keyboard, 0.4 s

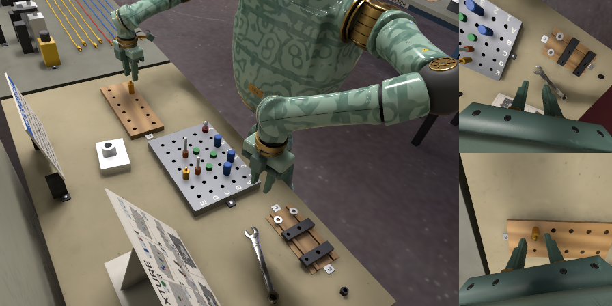R -291 723 1124, 0 100 0, 74 0 -67, 36. L 141 632 557, 1 100 0, 74 -1 -67, 28. Base. Camera 1681, 7 69 72, 99 -10 0

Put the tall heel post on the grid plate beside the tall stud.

R> a3 f22 s2
